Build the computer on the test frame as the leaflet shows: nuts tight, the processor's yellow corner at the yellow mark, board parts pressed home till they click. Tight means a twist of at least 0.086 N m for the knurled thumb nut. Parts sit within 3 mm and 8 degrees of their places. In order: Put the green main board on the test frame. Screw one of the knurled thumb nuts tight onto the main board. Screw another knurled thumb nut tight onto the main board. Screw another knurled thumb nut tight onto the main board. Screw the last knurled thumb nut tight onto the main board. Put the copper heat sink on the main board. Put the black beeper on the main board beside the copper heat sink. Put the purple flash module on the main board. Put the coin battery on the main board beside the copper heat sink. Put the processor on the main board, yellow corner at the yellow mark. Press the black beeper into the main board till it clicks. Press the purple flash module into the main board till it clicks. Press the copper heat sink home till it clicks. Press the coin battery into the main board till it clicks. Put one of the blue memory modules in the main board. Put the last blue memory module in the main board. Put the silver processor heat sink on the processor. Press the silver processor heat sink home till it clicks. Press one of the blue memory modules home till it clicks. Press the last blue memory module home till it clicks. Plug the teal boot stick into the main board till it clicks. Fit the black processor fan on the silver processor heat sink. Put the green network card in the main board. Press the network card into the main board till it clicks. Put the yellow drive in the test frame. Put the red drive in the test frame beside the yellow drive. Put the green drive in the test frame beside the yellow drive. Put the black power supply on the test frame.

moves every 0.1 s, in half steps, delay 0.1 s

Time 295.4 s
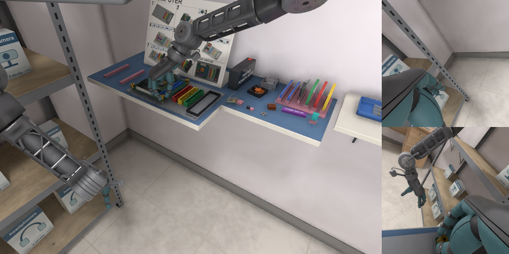C540 R478611430500600500410500457014t515532625i524561625m506562625r490540566e563520401 L427682376500600500534500406096t515512623i521394624m504394625r487393622e387558360

R500500500500392500500t500505500i500496500m500496500
R502500499500398500500i500496500m500496500
R501500498498422499500t500505500i500496500m500495500
R501500498498482499500t500506498i499498499m500499499
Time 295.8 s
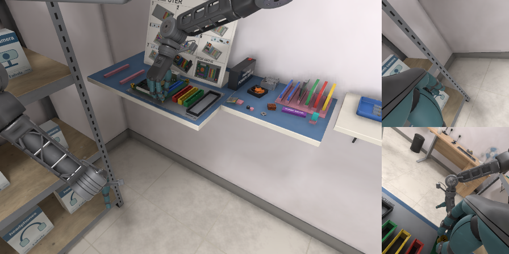C540 R478611430499600500457500410010t515534625i524558625m506559625r490540566e550520412 L427682376500600500534500406096t515512623i521394624m504394625r487393622e387558360

R501500498500544500500t501516494i498494498m500495497r500500498e532498481
R502500499500588500500t502525489i497490496m499491495r500500497
R500500500500608500500t502517494i499493497m499494497r500500498
R498500499500604500500t501504499i500498499m500498499r500500501e568496446
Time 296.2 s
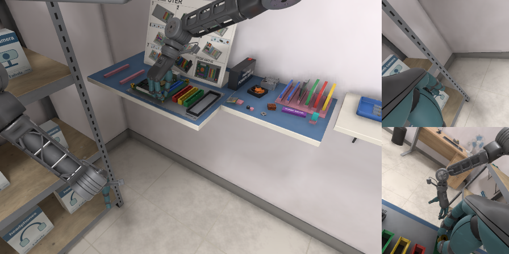C540 R478612430500600500419500442006t514537624i523558625m506558624r490540563e560520404 L427682376500600500534500406096t515512623i521394624m504394625r487393622e387558360

R498498501499580502500t500496501i501501500m501501501r500500502
R498498501499518502500t501495501i500504501m501504501r500500502
R498500499500456500500t500494500i500505500m500505500
R498500501500410500500
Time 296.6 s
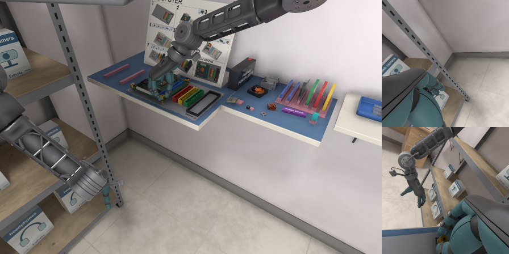C540 R478612430500600500409500458014t515532625i524561625m506562625r490540565e564520401 L427682376500600500534500406096t515512623i521394624m504394625r487393622e386559360

R500500500500392500500t500505499i500496500m500496500e425500563
R501500498500396500500t500507500i500496501m500497501
R502498501500420500500t500506500i500496500m500496501
R501500498498482499500t500502500m500500499
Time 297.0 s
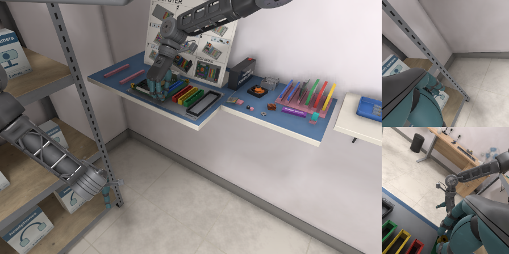C540 R478611430499600500457500410010t515534625i524559626m506560625r490540566e550520412 L427682376500600500534500406096t515512623i521394624m504394625r487393622e387559360

R501500498499544498500t501511496i499495498m500495498r500500499e530498481
R502502499501588498500t502521491i498490496m499491495r500500497
R500500500500606500500t502515495i498494498m500494498r500500498
R498500499499604502500t501503499i500499499m500499499r500500501e569494444
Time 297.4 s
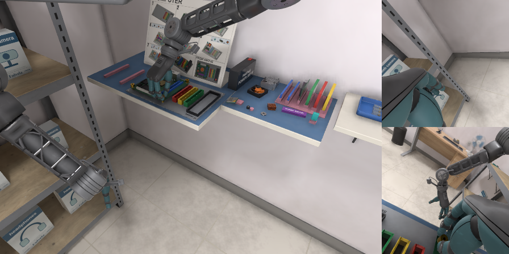C540 R478612430501600500419501441006t514537624i524557625m506558624r490540563e560520404 L427682376500600500534500406096t515512623i521394624m504394625r487393622e387558360

R498498501499580502500t500496501i500502500m500502500
R498498501499518502500t500494501i500504500m500504500
R498500499502456501500t500494500i500505500m500505500
R498500501502410501500t500496500
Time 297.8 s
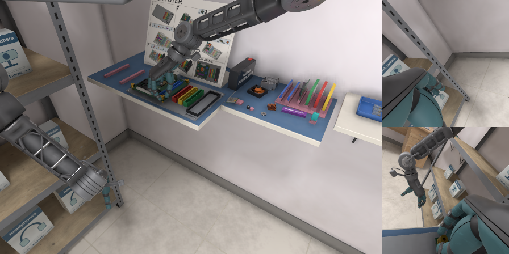C540 R478612430500600500410500457016t514531625i524561625m506562624r490540565e563520402 L427682376500600500534500406096t515512623i521394624m504394625r487393622e387558360

R500500500500392500500t501506500i500497501m500497501r500500501e426500561
R500498500498398499500t501506500i500497501m500497501
R502498501500420500500t501506500i500495500m500496501
R502500499500482500500t500503499i499498499m500500499
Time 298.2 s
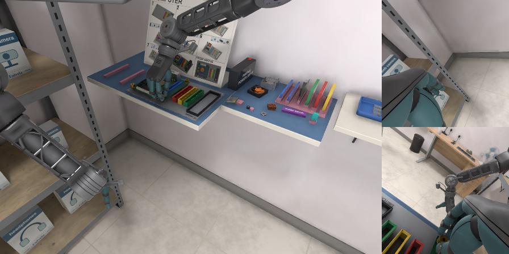C540 R478611430499600500457500410011t515534625i524560626m506560625r490540566e550520412 L427682376500600500534500406096t515512623i521394624m504394625r487393622e387558360

R501502498499544498500t501512496i499494498m500496498r500500498e532500481
R501502498499588498500t502522491i498490496m499491495r500500497
R498500499500606500500t503520493i498491497m500492497r500500498
R498498499499604502500t501505499i499498500m500498500r500500501e569494444
